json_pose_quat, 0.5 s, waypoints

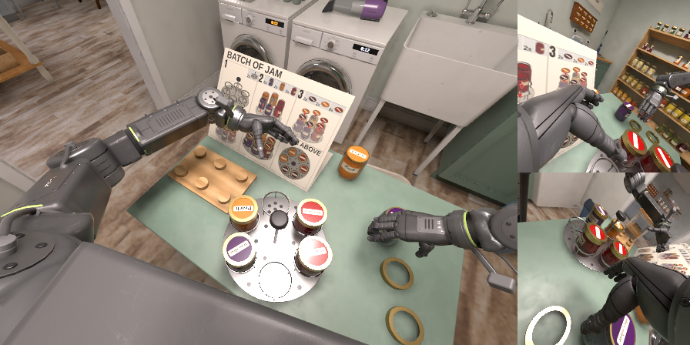R 349 -217 119, 0 -1 -100, 10 100 -1, 81, tips 13 -10 103, 18 88 105, 4 89 105, -11 90 103, -23 88 86. L 480 86 192, -62 -70 -35, -75 66 -1, 81, tips 12 10 103, 18 -89 104, 3 -89 105, -11 -90 102, -23 -85 87. Base. Camera 122 21 602, 54 17 -82, 30 -95 0
{"right": {"position": [0.349, -0.217, 0.119], "rotation": [0.002, 0.048, 0.999, -0.006], "gripper": 0.081, "thumb": [0.013, -0.010, 0.103], "index": [0.018, 0.088, 0.105], "middle": [0.004, 0.089, 0.105], "ring": [-0.011, 0.090, 0.103], "little": [-0.023, 0.088, 0.086]}, "left": {"position": [0.480, 0.086, 0.192], "rotation": [0.519, 0.335, -0.749, 0.237], "gripper": 0.081, "thumb": [0.012, 0.010, 0.103], "index": [0.018, -0.089, 0.104], "middle": [0.003, -0.089, 0.105], "ring": [-0.011, -0.090, 0.102], "little": [-0.023, -0.085, 0.087]}, "base": [0.000, 0.000, 0.000]}

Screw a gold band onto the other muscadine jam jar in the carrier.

{"right": {"position": [0.336, -0.280, 0.067], "rotation": [-0.001, 0.044, 0.999, 0.000], "index": [0.018, 0.089, 0.104], "ring": [-0.010, 0.089, 0.102], "little": [-0.024, 0.087, 0.086]}, "left": {"position": [0.481, 0.086, 0.192], "rotation": [0.526, 0.335, -0.745, 0.236], "index": [0.018, -0.088, 0.105], "ring": [-0.011, -0.091, 0.102], "little": [-0.024, -0.088, 0.086]}}
